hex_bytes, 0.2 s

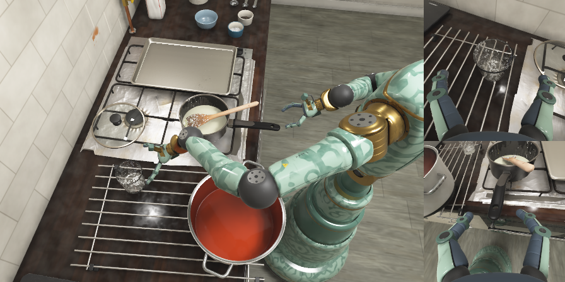R 233 801 584, -84 55 -6, -4 4 100, 54, tips 0 -33 96, 0 33 97. L -196 808 424, -80 59 -13, -18 -3 98, 83, tips 0 60 90, 0 -60 90. Camera 952, 0 85 53, 100 0 0

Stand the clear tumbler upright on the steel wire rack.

80080080080080080056C8008008008008008008998076F4800800800000800800800800800800
